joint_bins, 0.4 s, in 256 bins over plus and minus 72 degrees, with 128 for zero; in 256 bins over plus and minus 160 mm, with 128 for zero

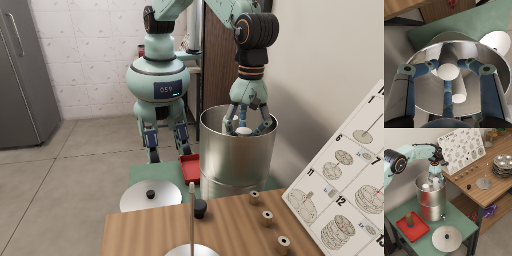R joints 0 58 53 0 62 150, 659 3 886, 1 0 -100, -86 -51 -1, 43, tips 0 -29 146, 26 15 146, -26 14 146. Torso joints 291. Base. Camera 1091 -356 1179, -80 38 -46, 43 90 0

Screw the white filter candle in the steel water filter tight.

128 128 128 128 128 153 83 128 102 139 157 144 146 98 146 147 128 128 128 128
